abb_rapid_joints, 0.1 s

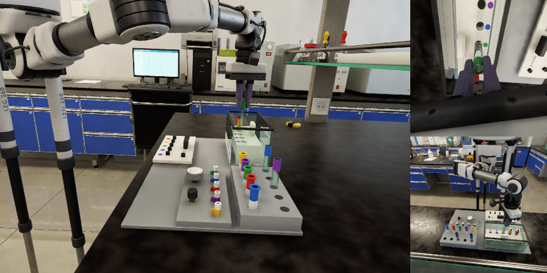R joints 16 104 -89 89 104 -91 -52, 722 270 173, 0 0 -100, -82 -58 0, 14. Torso joints 657. Base. Camera 845 -494 302, -29 91 -30, 95 31 4
MoveAbsJ [16.5,104.2,-88.6,89.0,104.4,-91.4,-52.4], vmax, fine, tool0;
g_MoveTo 14.4;
Set_torso [657.5];
Set_base [0.0,0.0,0.0];

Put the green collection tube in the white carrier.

MoveAbsJ [16.4,104.0,-88.8,89.1,104.2,-91.2,-52.4], vmax, fine, tool0;
g_MoveTo 11.5;
Set_base [-0.2,-0.1,0.0];
